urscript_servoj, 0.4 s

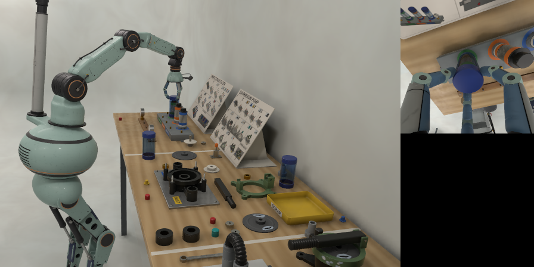R joints -4 46 56 -1 72 170, 635 38 157, 0 -1 -100, -97 -24 1, 51, tips 0 -32 146, 30 18 146, -29 17 146. Torso joints 289. Base. Camera -825 -1632 641, 68 67 -30, 71 -70 5
servoj([-0.0624, 0.7961, 0.9805, -0.0177, 1.2489, 2.9679])
rq_move(164)
set_thumb([0.000, -0.032, 0.146])
set_index([0.030, 0.018, 0.146])
set_middle([-0.029, 0.017, 0.146])
set_torso([0.289])
set_base([0.000, 0.000, 0.0000])

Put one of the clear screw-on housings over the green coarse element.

servoj([-0.0608, 0.7966, 0.9861, -0.0177, 1.2402, 2.8995])
rq_move(148)
set_thumb([0.000, -0.037, 0.146])
set_index([0.035, 0.020, 0.146])
set_middle([-0.034, 0.020, 0.146])
set_base([0.000, 0.000, -0.0001])
